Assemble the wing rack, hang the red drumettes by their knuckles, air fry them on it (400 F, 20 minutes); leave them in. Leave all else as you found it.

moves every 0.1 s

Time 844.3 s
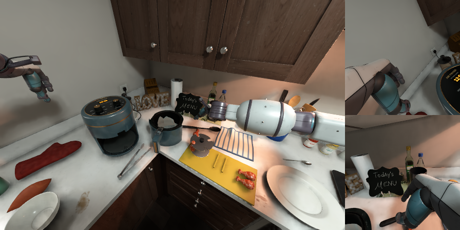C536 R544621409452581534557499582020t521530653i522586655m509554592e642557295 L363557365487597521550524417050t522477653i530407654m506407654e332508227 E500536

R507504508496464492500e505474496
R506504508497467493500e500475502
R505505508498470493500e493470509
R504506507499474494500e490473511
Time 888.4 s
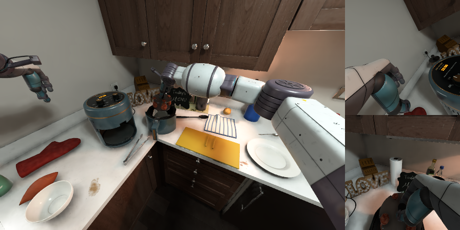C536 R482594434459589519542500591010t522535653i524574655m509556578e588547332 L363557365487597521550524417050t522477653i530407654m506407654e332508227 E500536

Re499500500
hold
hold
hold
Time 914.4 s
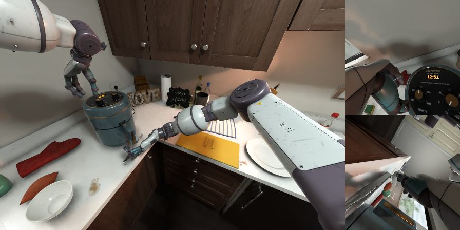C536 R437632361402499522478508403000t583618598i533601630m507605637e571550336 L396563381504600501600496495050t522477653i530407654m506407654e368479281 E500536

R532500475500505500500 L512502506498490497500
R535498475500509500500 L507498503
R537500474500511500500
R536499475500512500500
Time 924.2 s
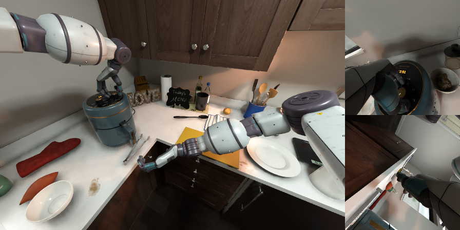C536 R463631343411499546454508412000t583618598i533601630m507605637e609554322 L412577407507600501600493504045t522475653i530409655m506409654e383497309 E500536

Li500505500m500505500
Lt500502500i500505500m500505500
Li500506500m500505500
Li500506500m500505500
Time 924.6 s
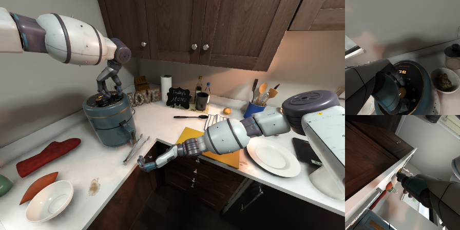C536 R463631343411499546454508412000t583618598i533601630m507605637e610554322 L412577407506600501600493504039t522474653i530413655m506416654e383497309 E500536

Li500506499m500505500
Li500507499m500505500
L501503500499504499500i500506500m500505500
L501502501499518500500m500505500
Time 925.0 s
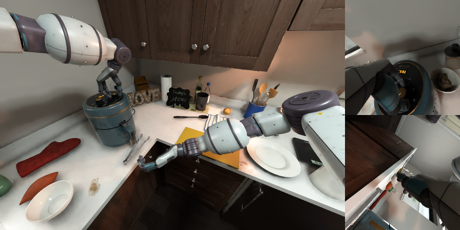C536 R463631343411499546454508412000t583618598i533601630m507605637e610554322 L412577407507600501600493503034t522475653i530419654m506422654e383497309 E500536

L500502501500534500500i500504500m500501500
L501502501500547499500t500498500i500501500
L502501502500553499500t500489499i500506498m500503499e459507468
L502501502500556499500t501481496i500512496m500506497
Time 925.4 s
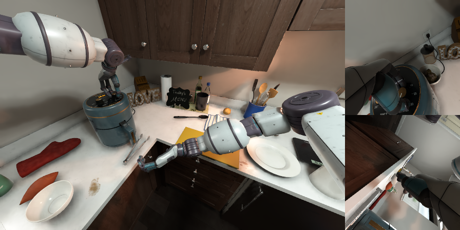C536 R463631343411499546454508411000t583618598i533601630m507605637e610554322 L412578407505600496586493449030t522472653i530421655m506424654e372497300 E500536

L502501502500556499500t502477495i500515495m500507497
L502501501501554499500e462521470
L502501500501551499500t501477494i499516495m500508497
L502501500501547499500e474525482
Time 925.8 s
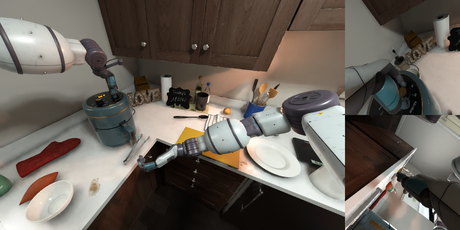C536 R463631343411499546454508412000t583618598i533601630m507605637e610554322 L413578408501600493530493405027t522470653i530421654m505425654e358504290 E500536

L501501500500544499500i499517495
L501501500500541499500
L501501500500541499500e490524499
L500501500500539499500
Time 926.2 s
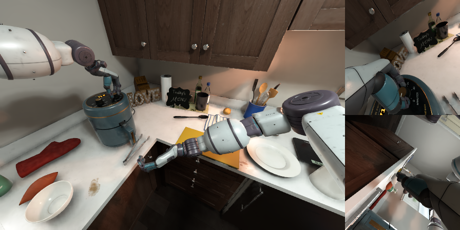C536 R463631343411499546454508412000t583618598i533601630m507605637e610554322 L413578408497600493473493404027t523470653i529421655m505425654e352512287 E500536

L499501500500527499500
hold
Lt498478494
hold
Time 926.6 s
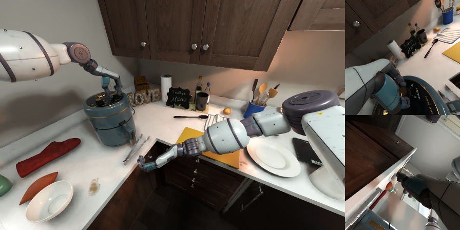C536 R463631343411499546454508412000t583618598i533601630m507605637e609554322 L414578408497600495451494413026t523470653i530421655m505426654e351516287 E500536

hold
L499501500t499484496i500512496m501505498
Lt500495499i500504499m500501499
L499500500t500501500i500499500m500499500
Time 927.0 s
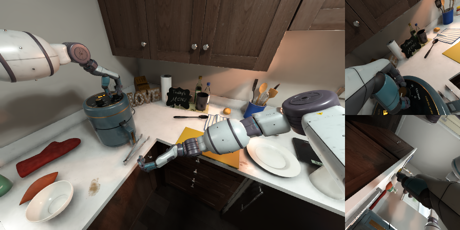C536 R463631343411499546454508412000t583618598i533601630m507605637e609554322 L414578408497600495451494413027t523470653i530421655m505426654e351516287 E500536

L499499500499499500500
L499500500500490500500t500501500m500499500
L499502500500479500500t500501500i499500500m500499500
L499501499500469500500t500503500i500497500m500496500
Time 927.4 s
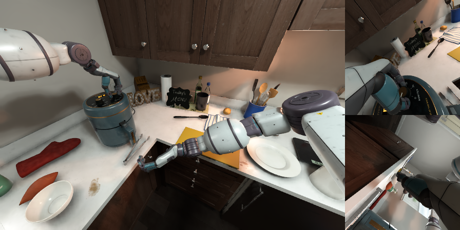C536 R463631343411499546454508412000t583618598i533601630m507605637e610554322 L413578408498600494463493407030t523472653i530419655m505424654e351514286 E500536

L499501499500464500500t500506500i500490499m500490500
L499501500500460500500t499506500i500488499m500487500
L500501500500458500500t499503500i500489499
L500501500500458501500t499500500i500494500
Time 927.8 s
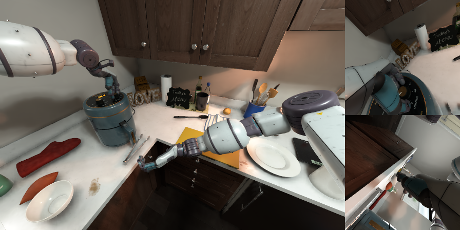C536 R463631343411499546454508412000t583618598i533601630m507605637e610554322 L413578407502600493516493402048t522478653i530408654m505412654e356504287 E500536

L500501500500461501500t499498500m501498500
L500501500499465501500t499497501i500499501
L500501500499472501500t500498501i500500501
L500501500499480501500t500498500i500501501
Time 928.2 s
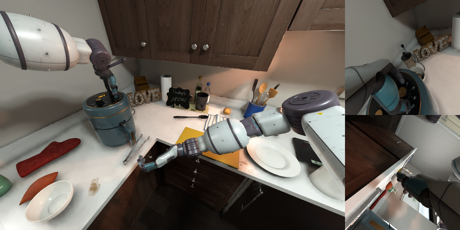C536 R463631343411499546454508412000t583618598i533601630m507605637e609554322 L412578407505600495560493421047t521475654i530406654m506410654e364497293 E500536

Li499502500
L500502500499497500500
Li499502500
hold
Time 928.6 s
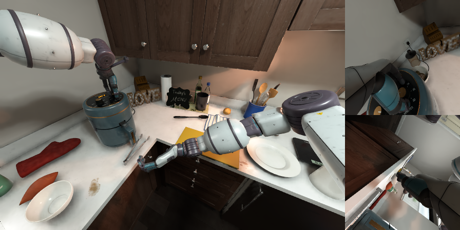C536 R463631343411499546454508412000t583618598i533601630m507605637e610554322 L412578408505600495567493426045t522474653i529408654m506410654e367496295 E500536

hold
Li500501500
Lt500496500i501504500m500503501
Lt500495500i501505500m500504501
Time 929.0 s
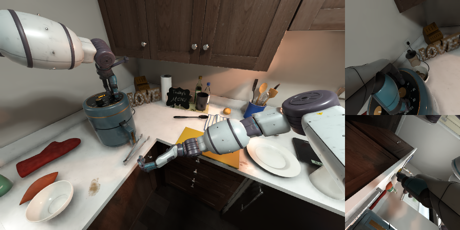C536 R463631343411499546454508412000t583618598i533601630m507605637e609554322 L412578408505600495567494426044t522474653i529409655m506410654e367496295 E500536

Li500506500m500504500
Lt500501500i500506500m500506500
Li500506500m500506500
Li500506500m500505500
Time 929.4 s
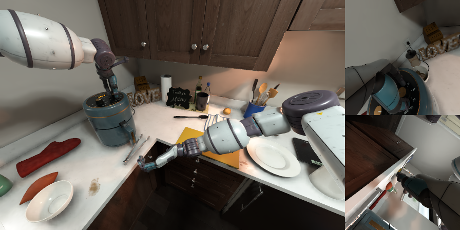C536 R463631343411499546454508412000t583618598i533601630m507605637e609554322 L412578407505600495567493426036t522473653i530416655m506417655e367496295 E500536

Li500506500m500506500
Li500506500m500505500
Li500506500m500505500
Li500502500m500506500
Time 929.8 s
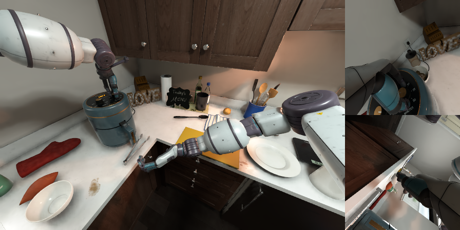C536 R463631343411499546454508412000t583618598i533601630m507605637e610554322 L412578408505600495567493426031t522474653i530421655m506423655e367496295 E500536

Li500501499m500506500
Lt500495499i500505498m500501499
Lt501486498i500511497m500502498
Lt501478495i499516496m500505497
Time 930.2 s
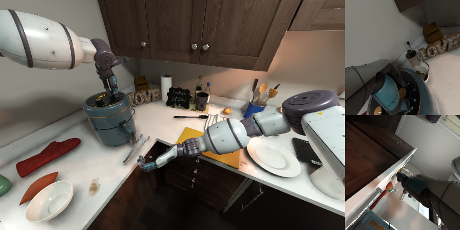C536 R463631343411499546454508412000t583618598i533601630m507605637e610554322 L412578408505600495567493426029t522473653i530422655m506425655e367496295 E500536

Lt502474494i499518495m500507497
Li499518494
Li499519494m501509497
hold
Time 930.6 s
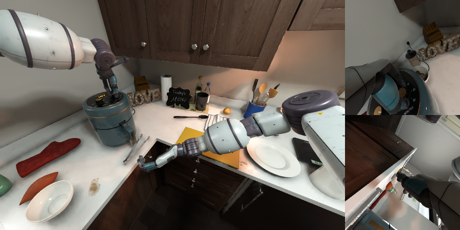C536 R463631343411499546454508412000t583618598i533601630m507605637e610554322 L412578408504600495567494426027t521471653i530423655m505425655e367496295 E500536

hold
hold
L502502499499516500500
L502502499499532500500e477516485
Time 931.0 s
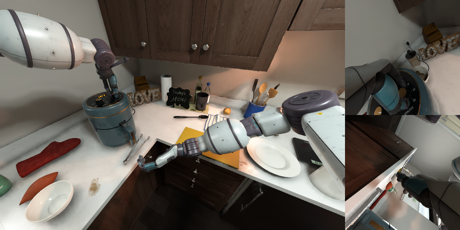C536 R463631343411499546454508412000t583618598i533601630m507605637e609554322 L412578408504600495563494422027t521471653i529423655m506426655e366496294 E500536

L502502499500543499500
L501502499500545499500
L502502499500544499500
L502502499499542500500t498475493
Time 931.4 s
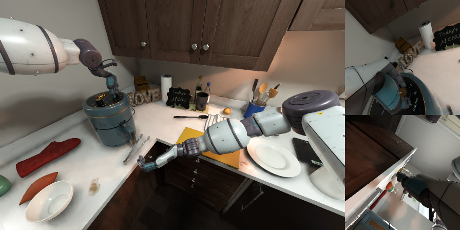C536 R463631343411499546454508412000t583618598i533601630m507605637e610554322 L413577408500600494509494401026t524471654i529422656m506426655e356504287 E500536

L501502499499540500500e486526496
L501502499499540499500
L500502499499540499500
L500502499499540500500
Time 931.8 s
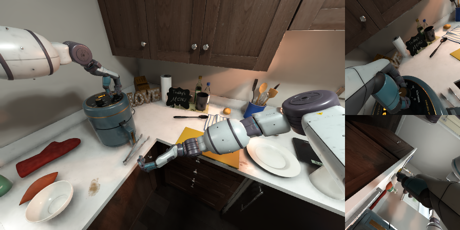C536 R463631343411499546454508412000t583618598i533601630m507605637e609554322 L414577408497600494457493410026t524471653i529422656m506426655e352513287 E500536

L499502499499540500500
L498503499499542500500
L498503500499544500500
L498503500499544500500t497476493e522504528
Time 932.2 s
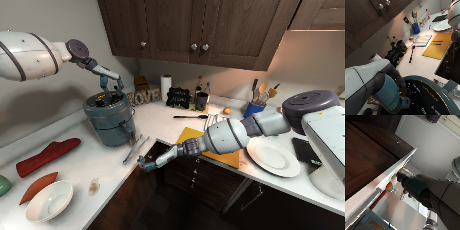C536 R463631343411499546454508412000t583618598i533601630m507605637e609554322 L414577408494600497415494447026t524471653i529422656m506426655e354520294 E500536

L497503500499539501500e525495528
L497503501499525501500
hold
hold
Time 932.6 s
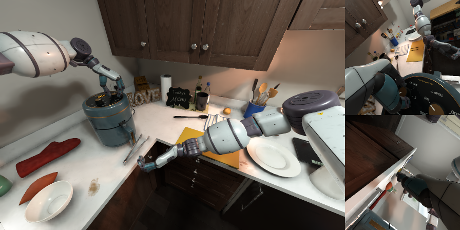C536 R463631343411499546454508412000t583618598i533601630m507605637e609554322 L414577407494600499402494481026t524471653i529422656m506426655e360519300 E500536

L495503502500501501500t496476493
L496503502
Lt496477494i500519494
L496502502t498489498i500509498m500504498
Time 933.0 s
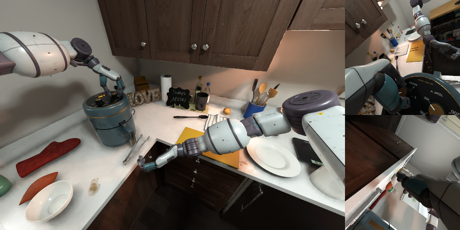C536 R463631343411499546454508412000t583618598i533601630m507605637e609554322 L414577408495600499402494481026t523471653i529422656m506426655e361520301 E500536

Lt501500500i500499500m500499500
L496501502
Lt500501500m500499500
L497494502i499501500
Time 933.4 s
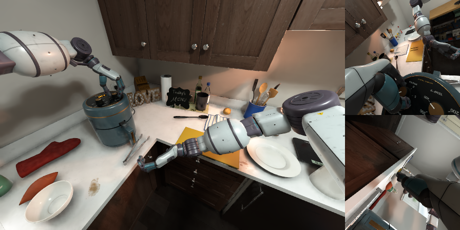C536 R463631343411499546454508412000t583618598i533601630m507605637e609554322 L414577407494600499402494482030t524471653i530418656m506424656e361519301 E500536

L497485501t500502500i499500500m500499500
L494478498501496500500t499505500i499497499m500495499
L490479492502490500500t499507500i500492498m500488499
L482483485503482499500t498509500i501488498m500485499
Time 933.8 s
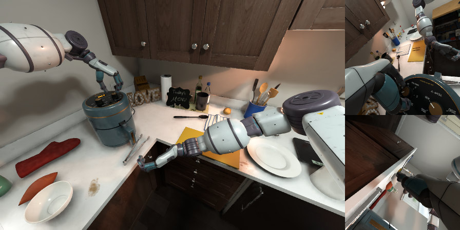C536 R463631343411499546454508411000t583618598i533601630m507605637e609553321 L412570406494600499403494476039t523476653i529415655m506418655e359516297 E500536

L474487478505475498500i501491499
L469488475506470497500t499502500i501496500
L468489474506468497500t499499500
L469489474506468497500t499498500i500501500
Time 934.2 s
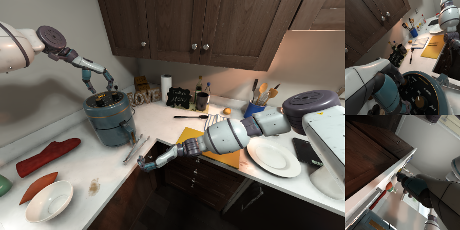C536 R463631343411499546454508411000t583618598i533601630m507605637e610553322 L401565398496600504420499440054t522481653i530406655m506407654e345514277 E500536

L471489475506469497500t499497500
L471489475506469497500t500497500
L470490475506469497500
L469491474506468497500
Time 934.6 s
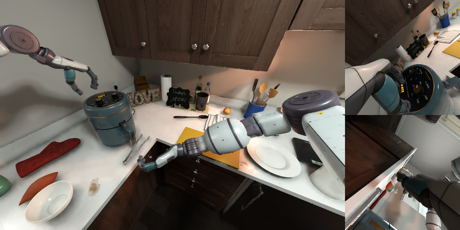C536 R463631343411499546454508411000t583618598i533601630m507605637e610553322 L389561388497599511453508412050t521478653i530407654m506407654e334518256 E500536

L470491474506468497500
L470491475505468498500
L470491475505468498500
L471492476505468498500
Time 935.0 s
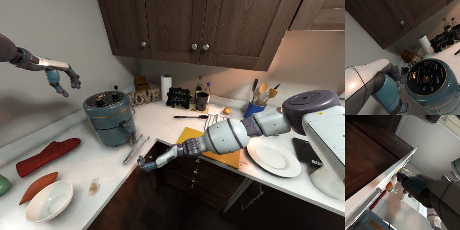C536 R463631343411499546454508411000t583618598i533601630m507605637e610554322 L377557378495598517495516401050t521477653i530407654m506407654e329527241 E500536

L471492475505468498500
L472493477504470498500
L474493479504474499500
L480495484503479499500
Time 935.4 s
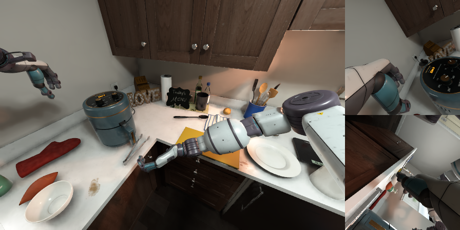C536 R463631343411499546454508411000t583618598i533601630m507605637e610554322 L365554369491597521535523409050t522477653i530407654m506407654e327535234 E500536

L485497488501484500500
L491499493500490500500
hold
hold
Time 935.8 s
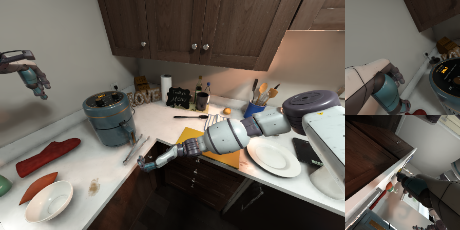C536 R463631343411499546454508412000t583618598i533601630m507605637e610554322 L361553366488597522549525416050t522477653i530407654m506407654e326536233 E500536

L499500500
hold
hold
L500500500500499500500
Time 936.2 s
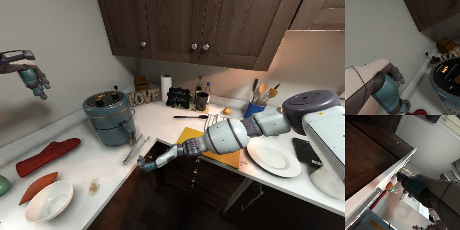C536 R463631343411499546454508412000t583618598i533601630m507605637e610554322 L361553366488597521549524416050t522477653i530407654m506407654e326536233 E500536

hold
hold
hold
hold
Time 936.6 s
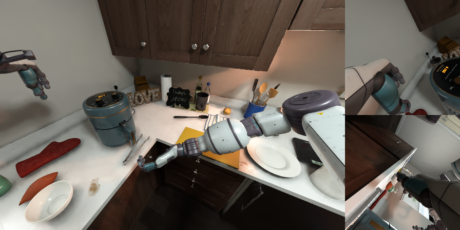C536 R463631343411499546454508412000t583618598i533601630m507605637e610554322 L361553366488597521549524417050t522477653i530407654m506407654e326536233 E500536

hold
hold
hold
hold
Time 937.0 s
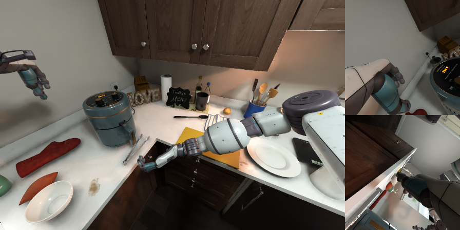C536 R463631343411499546454508412000t583618598i533601630m507605637e610554322 L361553366488597521549524417050t522477653i530407654m506407654e326536233 E500536

hold
hold
hold
hold
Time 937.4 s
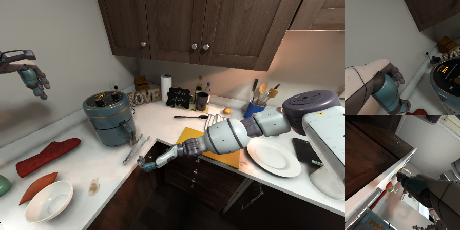C536 R463631343411499546454508412000t583618598i533601630m507605637e610554322 L361553366488597521549524417050t522477653i530407654m506407654e326536233 E500536

hold
hold
hold
hold
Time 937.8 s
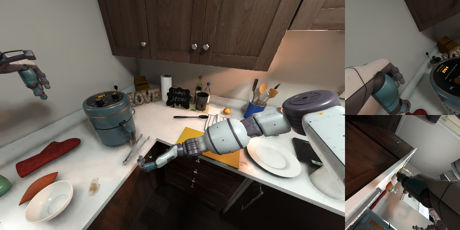C536 R463631343411499546454508412000t583618598i533601630m507605637e610554322 L361553366488597521549524417050t522477653i530407654m506407654e326536233 E500536

hold
hold
hold
hold
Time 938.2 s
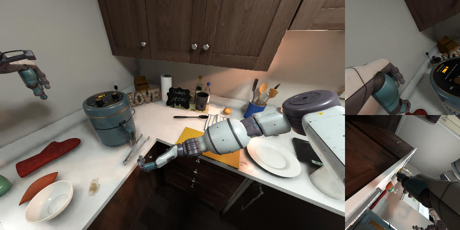C536 R463631343411499546454508412000t583618598i533601630m507605637e610554322 L361553366488597521549524417050t522477653i530407654m506407654e326536233 E500536

hold
hold
hold
hold
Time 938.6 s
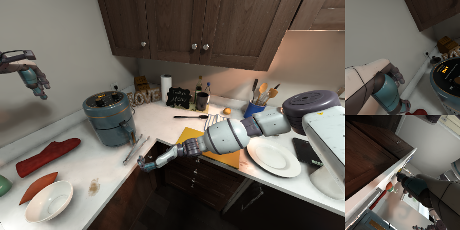C536 R463631343411499546454508412000t583618598i533601630m507605637e610554322 L361553366488597521549524417050t522477653i530407654m506407654e326536233 E500536

hold
hold
hold
hold
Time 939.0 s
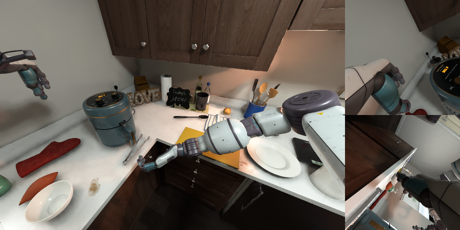C536 R463631343411499546454508412000t583618598i533601630m507605637e610554322 L361553366488597521549524417050t522477653i530407654m506407654e326536233 E500536

hold
hold
hold
hold
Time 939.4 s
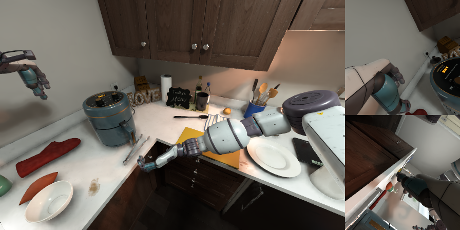C536 R463631343411499546454508412000t583618598i533601630m507605637e610554322 L361553366488597521549524417050t522477653i530407654m506407654e326536233 E500536

hold
hold
hold
hold
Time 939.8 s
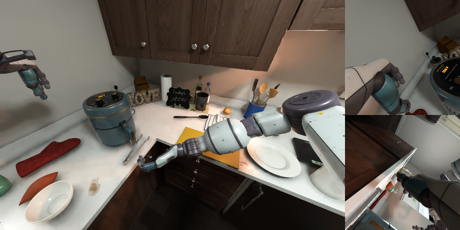C536 R463631343411499546454508412000t583618598i533601630m507605637e610554322 L361553366488597521549524417050t522477653i530407654m506407654e326536233 E500536

hold
hold
hold
hold
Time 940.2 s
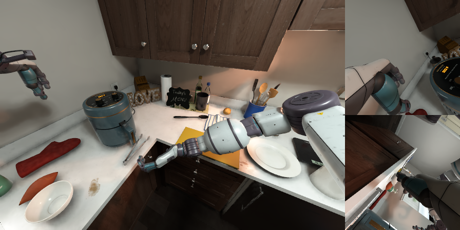C536 R463631343411499546454508412000t583618598i533601630m507605637e610554322 L361553366488597521549524417050t522477653i530407654m506407654e326536233 E500536

hold
hold
hold
hold
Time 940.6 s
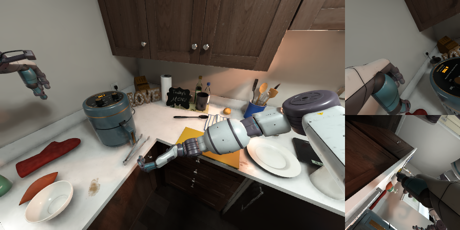C536 R463631343411499546454508412000t583618598i533601630m507605637e610554322 L361553366488597521549524417050t522477653i530407654m506407654e326536233 E500536

hold
hold
hold
hold
